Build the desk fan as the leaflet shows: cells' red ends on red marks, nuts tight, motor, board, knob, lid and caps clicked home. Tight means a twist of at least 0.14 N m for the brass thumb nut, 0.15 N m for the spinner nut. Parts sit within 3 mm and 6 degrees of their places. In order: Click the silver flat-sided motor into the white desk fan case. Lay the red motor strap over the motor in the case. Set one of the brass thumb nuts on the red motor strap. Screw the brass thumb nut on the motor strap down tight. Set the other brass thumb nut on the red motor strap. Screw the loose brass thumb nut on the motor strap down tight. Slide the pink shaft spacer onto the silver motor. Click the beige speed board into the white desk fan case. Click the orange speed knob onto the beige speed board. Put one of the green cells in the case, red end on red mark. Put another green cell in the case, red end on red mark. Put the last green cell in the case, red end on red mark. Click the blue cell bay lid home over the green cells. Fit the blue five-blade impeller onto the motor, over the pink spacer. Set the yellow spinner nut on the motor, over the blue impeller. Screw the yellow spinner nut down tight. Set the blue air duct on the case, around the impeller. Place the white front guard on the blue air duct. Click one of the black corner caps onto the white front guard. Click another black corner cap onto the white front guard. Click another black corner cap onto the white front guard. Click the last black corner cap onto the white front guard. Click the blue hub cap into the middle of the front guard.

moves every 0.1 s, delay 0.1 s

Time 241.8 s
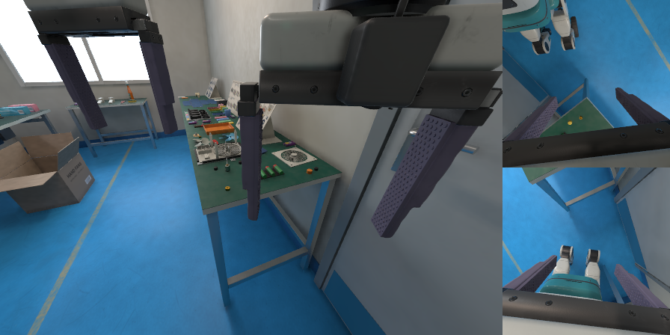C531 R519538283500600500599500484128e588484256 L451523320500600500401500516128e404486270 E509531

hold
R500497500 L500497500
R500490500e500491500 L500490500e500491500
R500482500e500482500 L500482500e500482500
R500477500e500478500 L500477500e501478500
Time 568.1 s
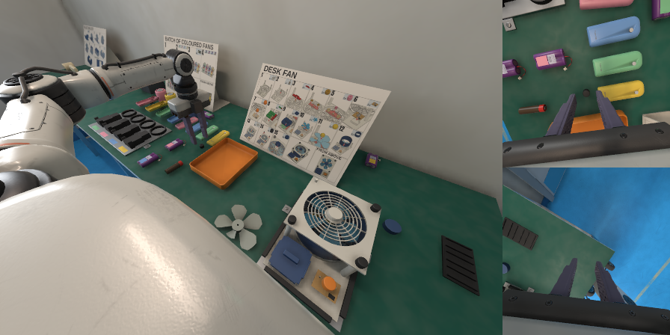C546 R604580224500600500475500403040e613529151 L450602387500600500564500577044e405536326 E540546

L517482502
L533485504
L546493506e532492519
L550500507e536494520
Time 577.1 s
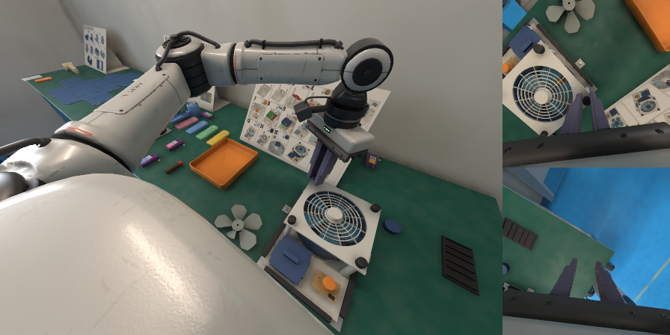C546 R604580224500600500475500403040e613529151 L544587322500600500465500594016e471525339 E540546

L500505500
hold
hold
L500503500
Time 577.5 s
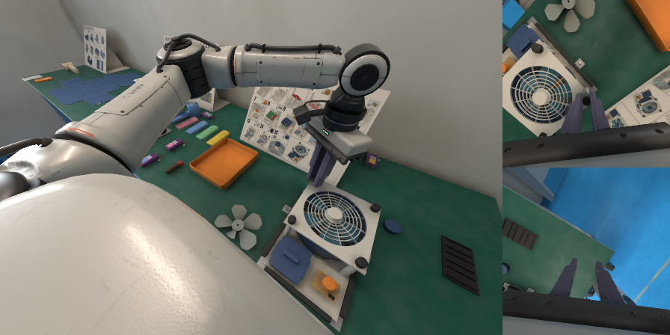C546 R604580224500600500475500403040e613529151 L544588322500600500465500594016e471526339 E540546

L500505500
L500506500
L500507500
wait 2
E493500
E470500
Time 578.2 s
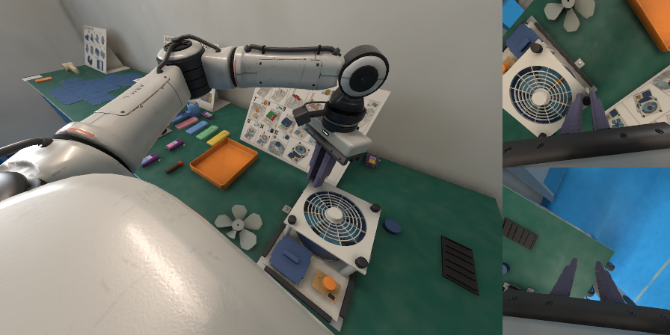C546 R604580224500600500475500403040e613529151 L544589322500600500465500594016e471526339 E540546

E438500
E405500
E381500
E372500
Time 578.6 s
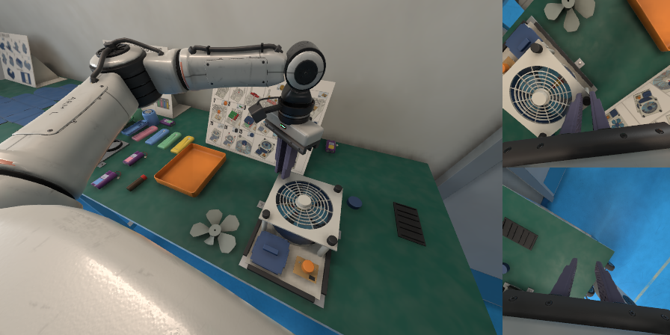C546 R601580253500600500503500400040e630529185 L517589330500600501440500580016e442526327 E524546

E378500
E400500
E434500
hold
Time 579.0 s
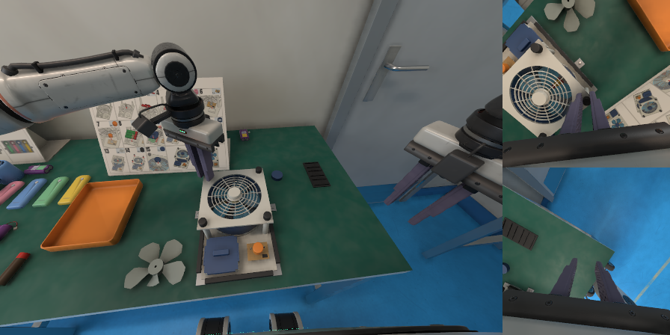C546 R578580298500600500551500414040e636529253 L466589325500600501409500542016e402526286 E495546

hold
hold
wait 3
L500503500
L500501500499500500511
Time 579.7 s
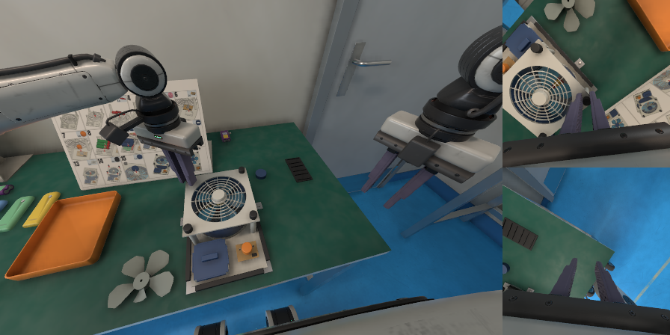C546 R572580304500600500557500418040e633529264 L459589322500600501406500534016e398526278 E490546

L500500500
hold
hold
R498501501500500500525 L499498499
